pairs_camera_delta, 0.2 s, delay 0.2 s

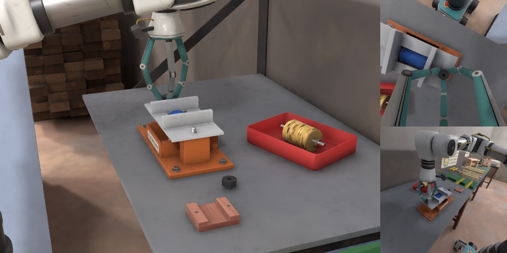R -52 -69 1232, 2 92 39, -23 -37 90, 22, tips 0 -17 199, 15 9 199, -16 9 199. Camera 1297, -2 -92 -38

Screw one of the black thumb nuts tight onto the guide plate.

position x=+1 y=-1 z=+0 rotation rx=+0.5 ry=+22.8 rz=+9.7 grip=+16 thumb thumb_x=+0 thumb_y=+32 thumb_z=-14 index index_x=-43 index_y=-22 index_z=-23 middle middle_x=+41 middle_y=-26 middle_z=-24
